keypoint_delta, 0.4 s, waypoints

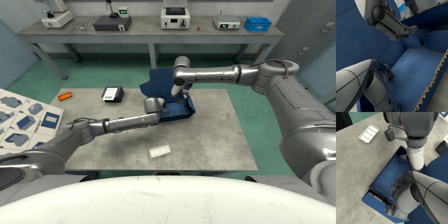R 109 550 468, 61 78 11, -77 62 -12, 30, tips 15 28 134, 25 74 135, 7 74 135, -11 44 71. L -44 659 452, 1 100 0, -22 1 -98, 66, tips 12 -9 133, 26 -93 135, 7 -91 134, -11 -44 70. Base. Head 0 56. Camera 677, 0 83 56, 100 0 0

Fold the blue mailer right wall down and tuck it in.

R532445507463537493443521490t500499500i500500500m500499500r500500499 L498518498498499495499499504t500501501i500500500m500497501r500500500
